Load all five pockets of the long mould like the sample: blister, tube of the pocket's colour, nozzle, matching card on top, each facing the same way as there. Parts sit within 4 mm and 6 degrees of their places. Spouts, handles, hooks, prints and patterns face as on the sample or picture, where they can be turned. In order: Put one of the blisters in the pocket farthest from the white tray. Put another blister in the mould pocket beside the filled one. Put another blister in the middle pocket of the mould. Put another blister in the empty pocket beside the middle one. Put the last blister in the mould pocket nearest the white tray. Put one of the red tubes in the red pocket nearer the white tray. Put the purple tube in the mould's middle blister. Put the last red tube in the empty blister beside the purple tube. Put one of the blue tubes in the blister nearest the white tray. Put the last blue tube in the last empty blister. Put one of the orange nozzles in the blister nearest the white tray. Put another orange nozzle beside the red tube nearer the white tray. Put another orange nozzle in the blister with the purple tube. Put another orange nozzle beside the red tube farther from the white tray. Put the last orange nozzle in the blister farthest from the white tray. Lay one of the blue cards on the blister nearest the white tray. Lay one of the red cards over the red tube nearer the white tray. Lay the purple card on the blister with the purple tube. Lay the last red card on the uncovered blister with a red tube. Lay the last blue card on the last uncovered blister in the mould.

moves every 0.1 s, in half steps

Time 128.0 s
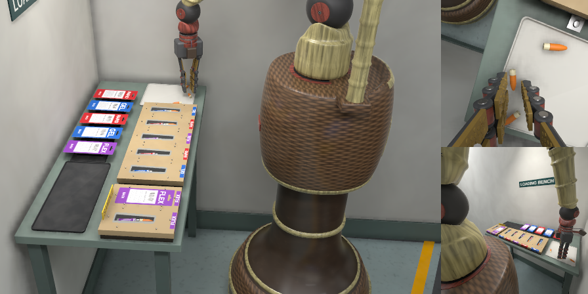C533 R475703669500600500406500467018e515540643

R498518500500500500500
R490508500
R480500499
hold
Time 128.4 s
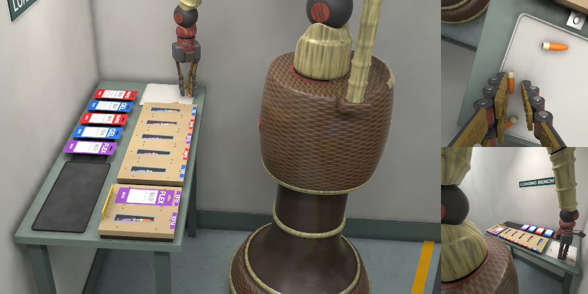C533 R473706670500600500406500467018e512543644

R500500498
R506500498
R504502498
hold
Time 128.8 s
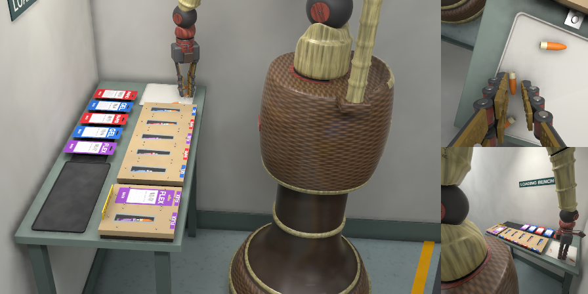C533 R473707670500600500406500467018e512544644

R502498498
hold
R502498498500500500491
hold
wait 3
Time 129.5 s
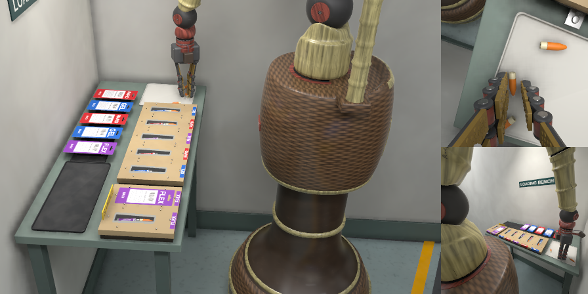C533 R473707670500600500406500467015e512544644

hold
R502496500500500500497
hold
hold
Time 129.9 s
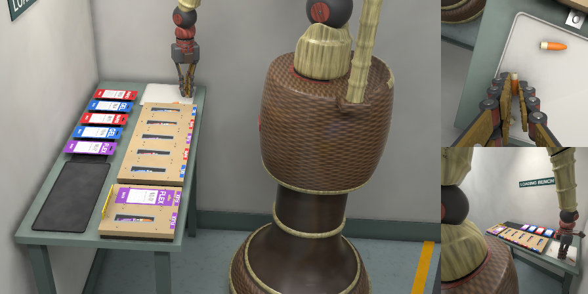C533 R473707670500600500406500467009e512544644

R500496498500500500497
hold
hold
hold
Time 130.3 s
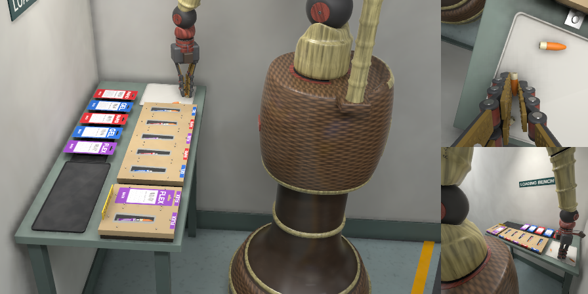C533 R472707670500600500406500467009e512544644

R502490498
R502480494502502502500
R501462478502512502500
R499448460500526500500
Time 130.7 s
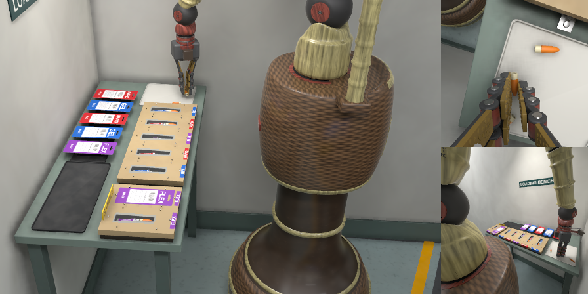C533 R472702667499600500404499473009e513541642

R494442438500542500500
R495450418500554500500
R493468404500562498500
R493486400498566498500
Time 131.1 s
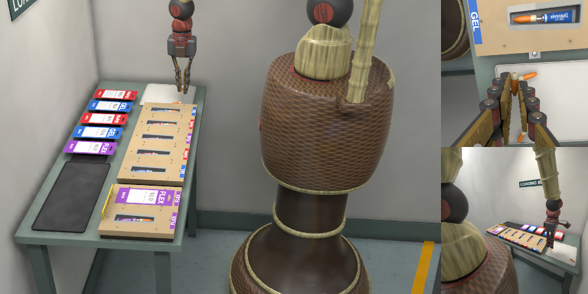C533 R471693649500600501401500514009e516532630

R493496398498568500500
R493498398498570500500
R493498398498570500500
R491498398498568500500
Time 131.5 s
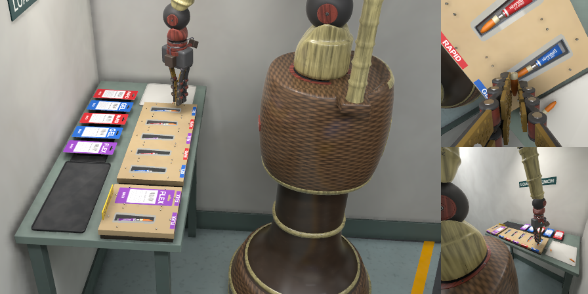C533 R469693627500600501421500561009e514530617

R493498396498568500500
R493498396500570500500
R493498398500570502500
R493500402498566502500
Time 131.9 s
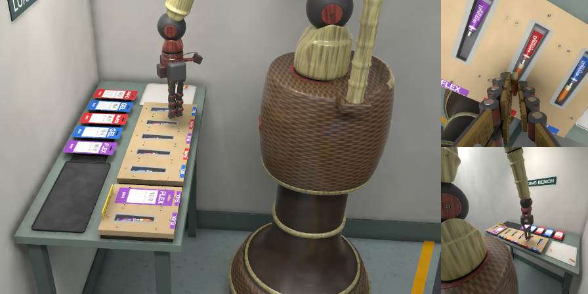C533 R467693605500600502461498592009e513530604

R493502410496560500500
R493504420498554500500
R496510436498544500500
R499518454498534500500
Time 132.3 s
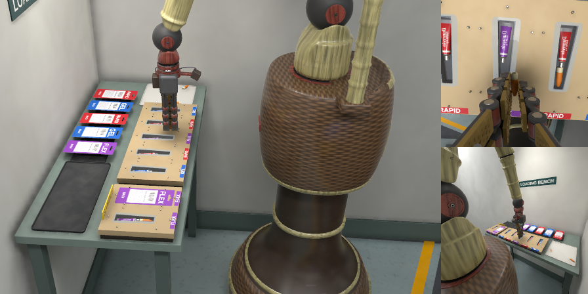C533 R466695589500600501496499600009e511531594

R499518472498522502500
R498510486498512502500
R502502494
R502498500
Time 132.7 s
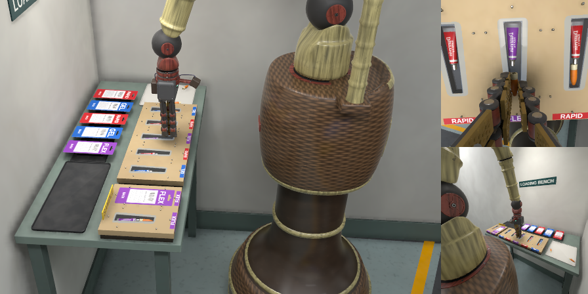C533 R465697585500600501505499600009e509533591

hold
hold
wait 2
R502498504
hold
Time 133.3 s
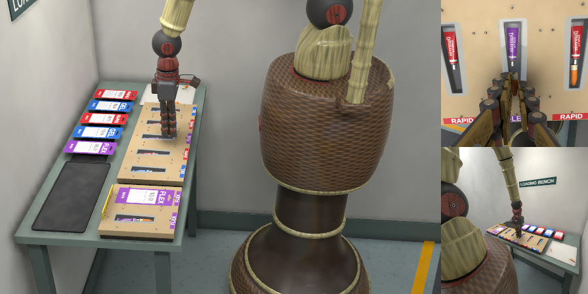C533 R465697586500600500504500600009e509533591

R502496504
hold
hold
hold
R500500502
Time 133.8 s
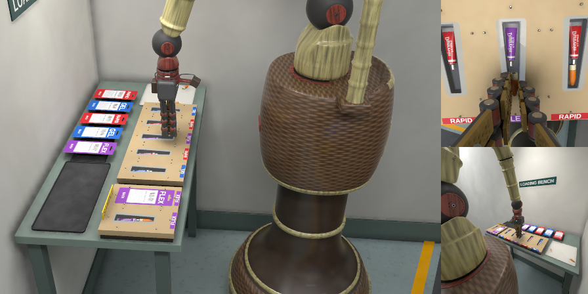C533 R465697586500600500504500600009e509533592

R498504502
R498506502
R500506502
R500504502
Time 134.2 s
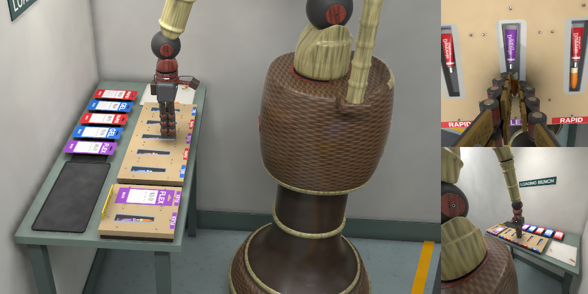C533 R465699586500600500504500600009e508535592

R502500502500500500507
R502498500
hold
hold
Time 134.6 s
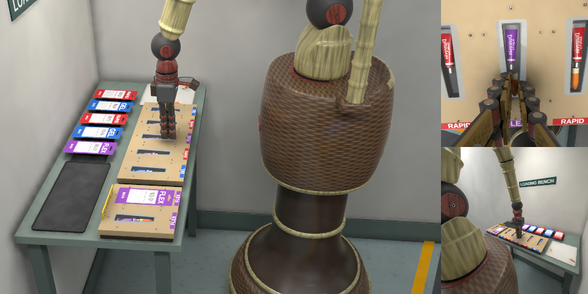C533 R465700586500600501504499600010e508535591

hold
hold
hold
hold
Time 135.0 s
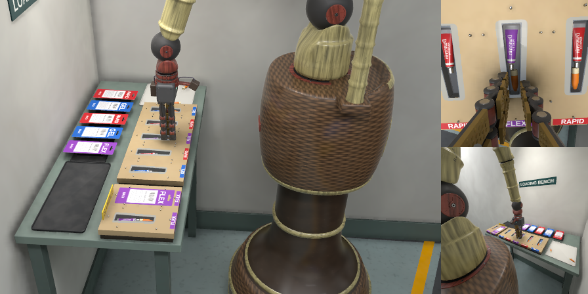C533 R465700586500600501504499600016e508535591

R502488504498502500500
R502478508498508500503
R501468518500520500500
R503464530500534500500
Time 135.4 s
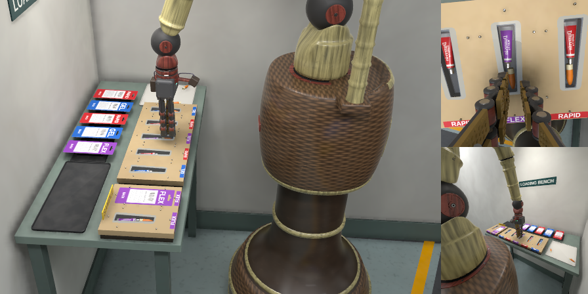C533 R464696588500600500511500599016e510533593

R503474542500552500500
R502486552500564500500
R502496558500570500500
R502498560500572500500
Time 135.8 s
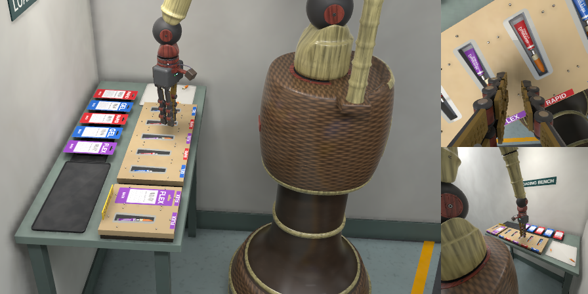C533 R465693598500600499553501585019e512530599

R504498560502572500500
R504498558502572500500
R504496558502572500500
R502496560500572500500
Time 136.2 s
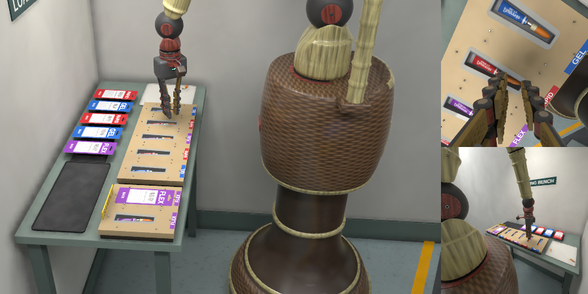C533 R465693611500600500589500545019e512530607

R502498560500572500500
R502498560502572500500
R502496558502572500500
R502496558502572500500
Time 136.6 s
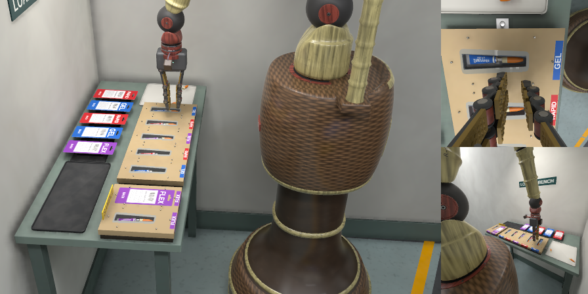C533 R465693624500600500600500492019e512531614

R502498558500572500500
R502498558500572500500
R502496558502572500500
R502496558502572498500
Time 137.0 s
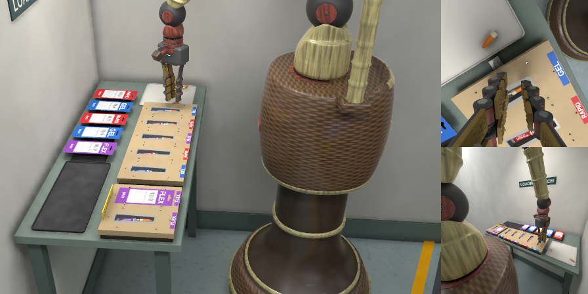C533 R465693636500600499581500442019e513532622

R502496556502572500500
R504498554502570500500
R504500550502562500500
R503504544502554500500
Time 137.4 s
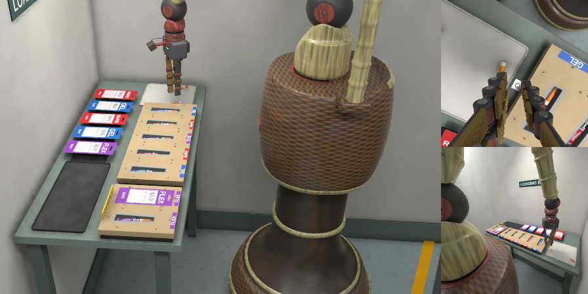C533 R465693648500600500542500409019e513533628

R503514532500542500500
R501522522500530500500
R502520512502516500500
R502512504502508500500
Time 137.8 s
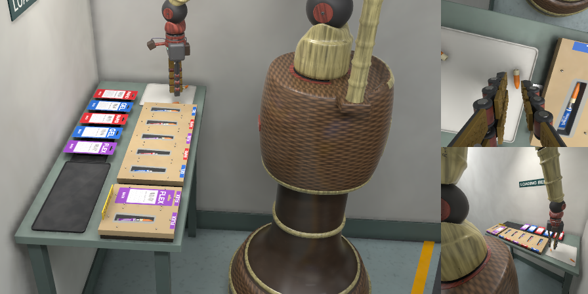C533 R465698654500600499520499402019e511537633

hold
hold
hold
hold
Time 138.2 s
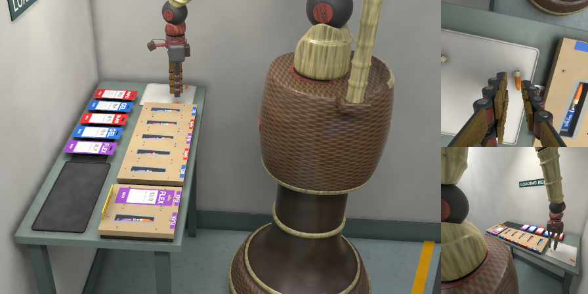C533 R466698654500600500518500402019e511537633

hold
R502498496
hold
R502496496
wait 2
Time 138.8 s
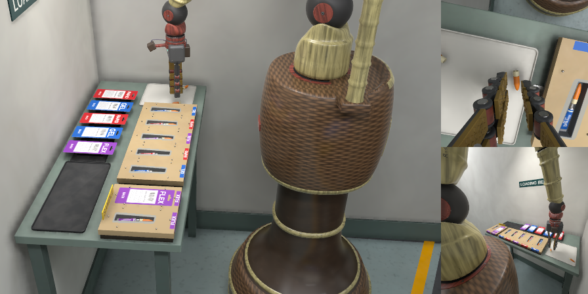C533 R466698654500600500518500402019e511537632

R504502498500496500500
R508510498500494500500
R508520498
R504528498500498500500
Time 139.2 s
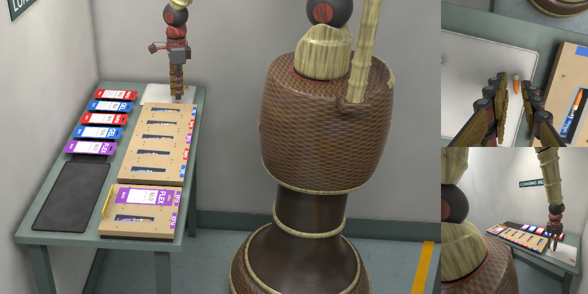C533 R466701654500600500521500402019e510539633

R502526498
R500518500
R502508502
R502500504
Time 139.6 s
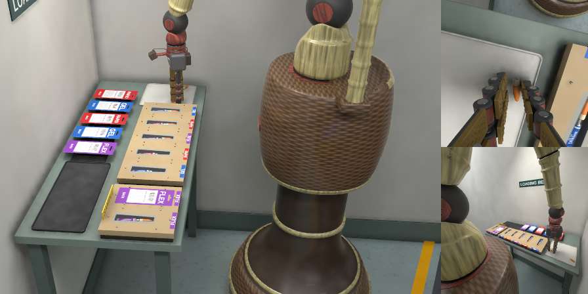C533 R466706654500600500521499402019e508543635

hold
R502498496
R502500494
R502502496
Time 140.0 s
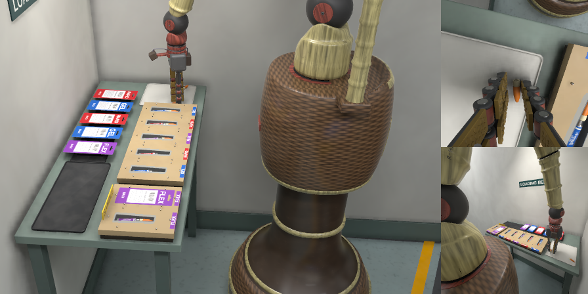C533 R466706654500600500521500402019e508543635

hold
hold
R502498498500500500490
hold
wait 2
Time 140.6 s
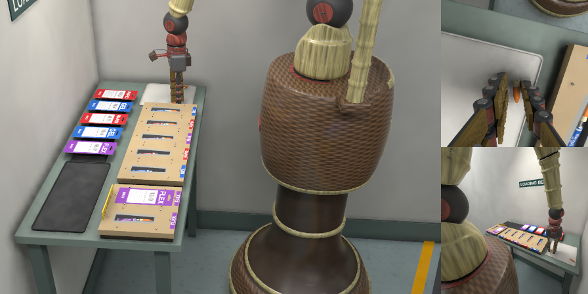C533 R466707654500600500521500402019e507543635

hold
hold
hold
hold
R502488498500500502497
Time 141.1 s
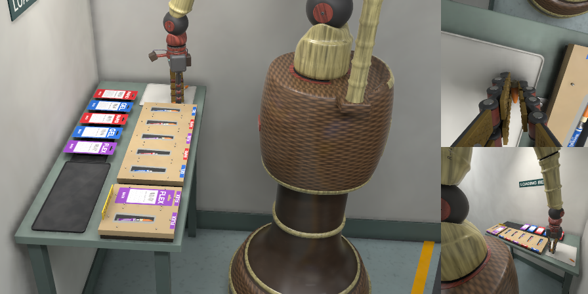C533 R467707654500600500521500402009e507543635

R500476498
R500456492502492500500
R501442480502482500500
R499442462500466500500
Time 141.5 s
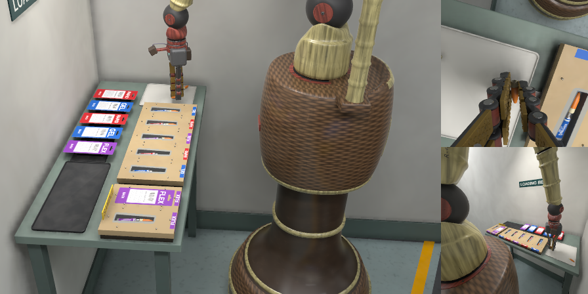C533 R466699652499600500528501404009e511537631

R500454446498452500500
R496474432500438500500
R494488424500430500500
R497496420500426498500
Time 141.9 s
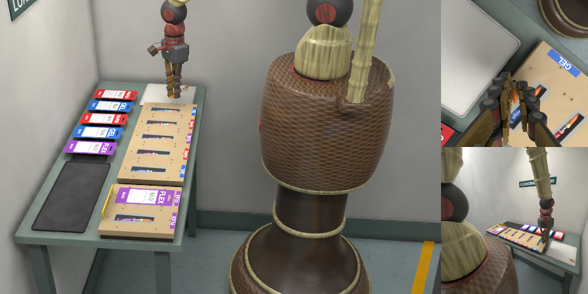C533 R465693638499600501566501425009e513532622

R497496420498426500500
R497498420498426500500
R499498420498426500500
R499498422498426500500
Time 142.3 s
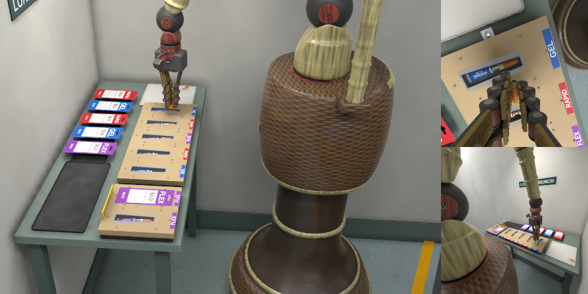C533 R464693621500600501596500471009e512531612

R497496422498426500500
R495496422498428500500
R495498422498428500500
R495498422498426500500
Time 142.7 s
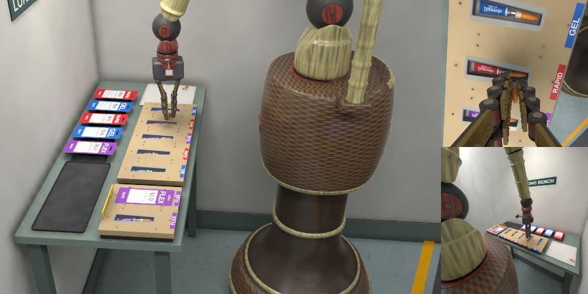C533 R463693604500600501597500525009e511531602

R497496422498426500500
R497496422498426500500
R496498424498426500500
R494498424498428500500
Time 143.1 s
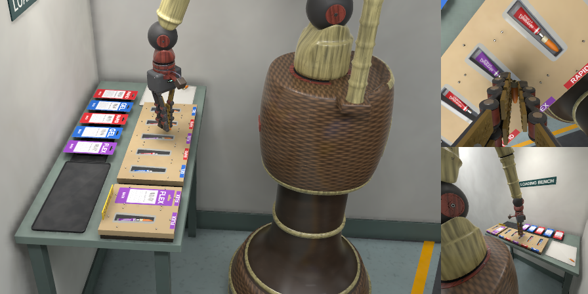C533 R462693586500600501569499573009e511531592

R496498424498428500500
R496498428498432500500
R496500436496438500500
R498508450496450500500
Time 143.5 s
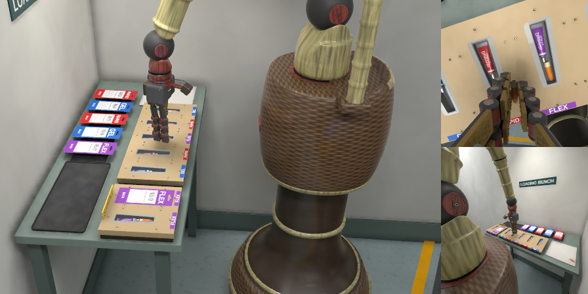C533 R461693570500600501525499597009e510532583

R499516462498464500500
R501516478500476500500
R500510488498486500500
R502504496
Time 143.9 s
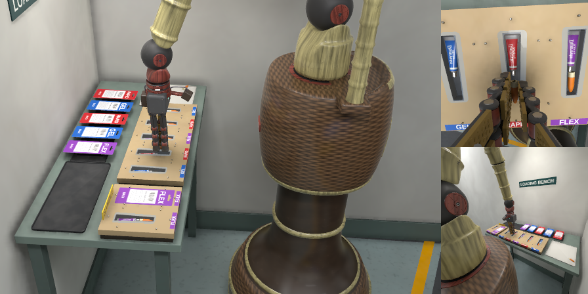C533 R461697564500600500504500600009e508535579

hold
hold
hold
hold
R502498504
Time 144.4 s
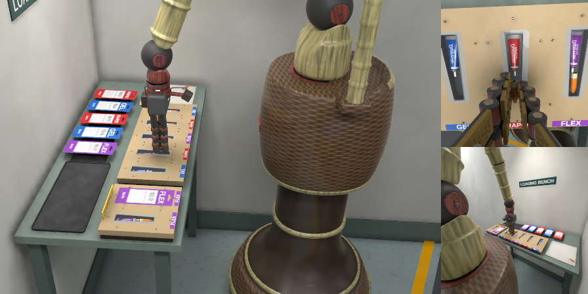C533 R461697564500600500504500600009e508536579

R502498506
hold
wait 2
R502498502
R502502502
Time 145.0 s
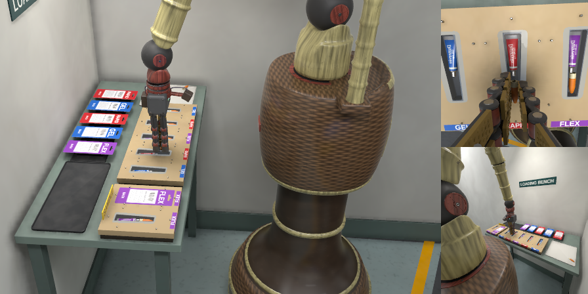C533 R461697565500600500504500600009e508536579

R502506502
R502506500
R500504500
R500500502500500500507
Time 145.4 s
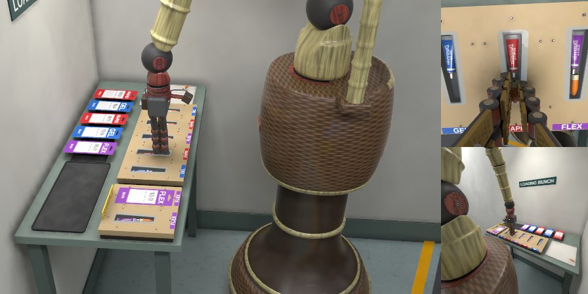C533 R461699564500600500504500600009e507537579

R502498502
hold
hold
hold
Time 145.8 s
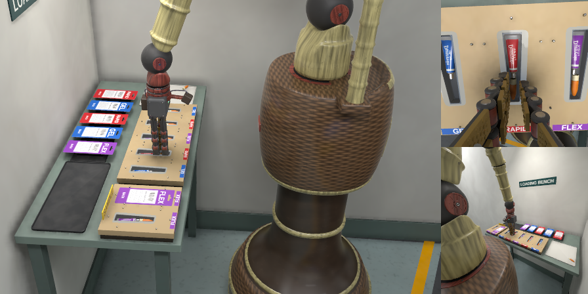C533 R461700565500600500504500600016e507537579

hold
hold
hold
R502490500500500502532
R502482498496500502500
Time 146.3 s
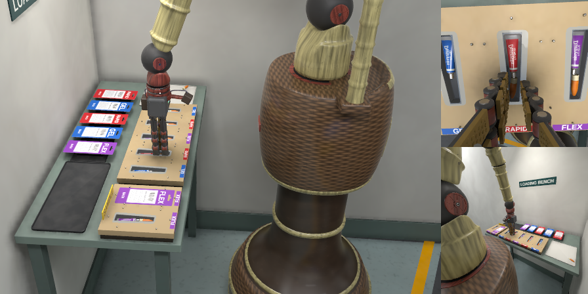C533 R461699564500600500504500600016e507537579

R500478494490504500500
R498480488484506499500
R497488482478508501500
R497494480474508501500
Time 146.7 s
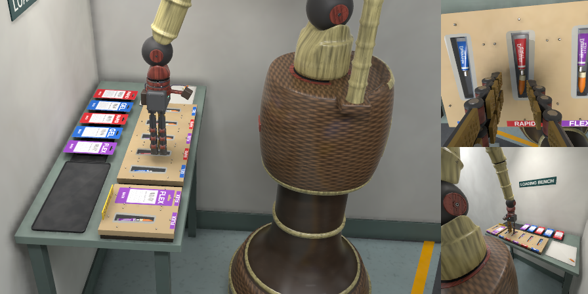C533 R460696562499599489508511599037e509535582

R497496482476508501500
R496498486480506499500
R498500492488504500500
R500500496492502500500
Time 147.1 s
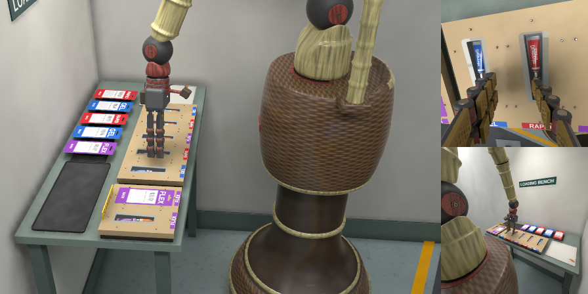C533 R459696558499597476513524596048e510537586

hold
R500496500
hold
hold
R502502502
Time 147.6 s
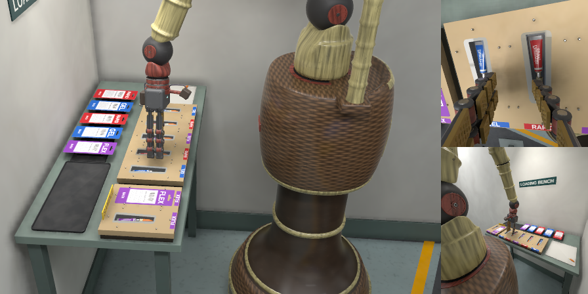C533 R459696558499597474513526596048e510538586

R502506502
R502508502
R502506502
R502504504
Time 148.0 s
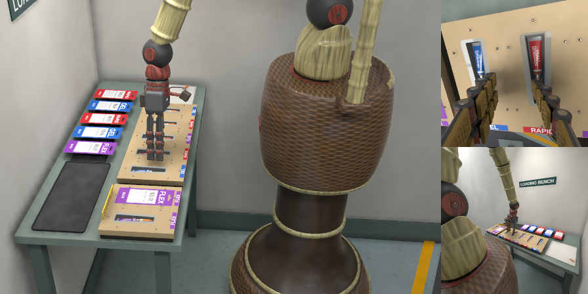C533 R459698558499597474513526596048e509539586

hold
R502502502
hold
R506500500500490502500
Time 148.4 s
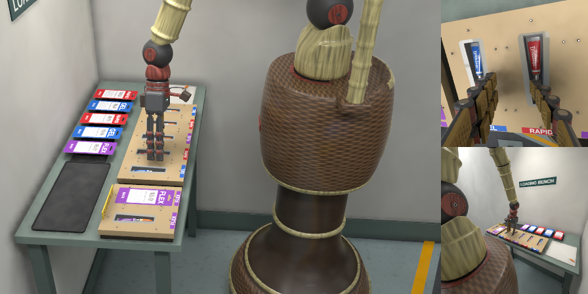C533 R459698558499597474513526596048e509540586

R508500500500480502500
R508500500500476500500
R508500500498476498500
R506500500498484500500
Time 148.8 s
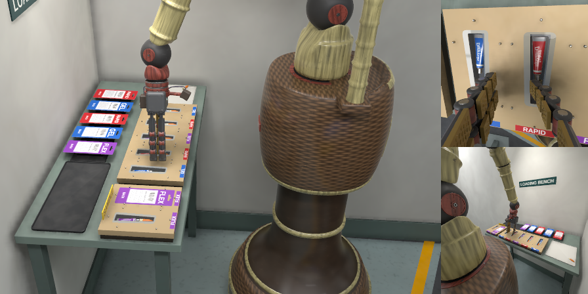C533 R460699558502597475498525597048e508540586

hold
R504494500
R504486500500500498526
R502480500
